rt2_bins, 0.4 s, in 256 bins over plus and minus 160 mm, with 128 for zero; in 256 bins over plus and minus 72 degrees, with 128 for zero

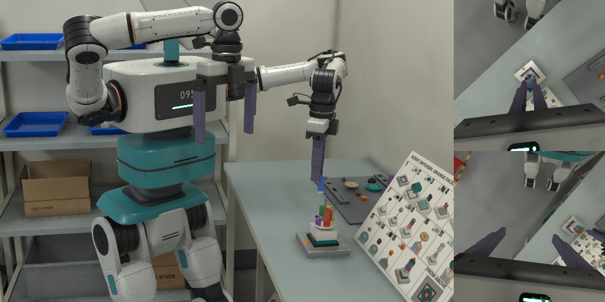R 431 -93 1166, 0 0 -100, 0 100 0, 128. L 433 226 992, -1 0 -100, -48 88 0, 15. Base. Camera 1350 -830 1514, -74 60 -31, 62 78 1

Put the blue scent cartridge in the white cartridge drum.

0 128 128 128 128 128 128 0 128 128 106 127 128 128 241 128 128 128
